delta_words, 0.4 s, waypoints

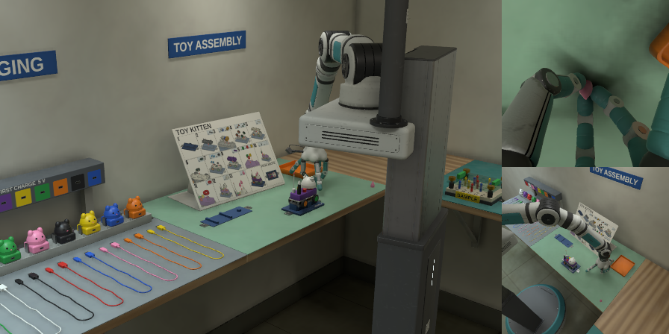R 243 796 2316, 0 100 0, 91 0 41, 10, tips 0 -13 147, 111 -36 131, 8 11 147, -8 10 147, -111 -36 131. Base. Camera 811, 0 30 95, 100 0 0

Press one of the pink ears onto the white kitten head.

R left 2 up 29 near 7 ccw 1 close 10t500508495i490503508m495493496r504493496l511504509 B500500500
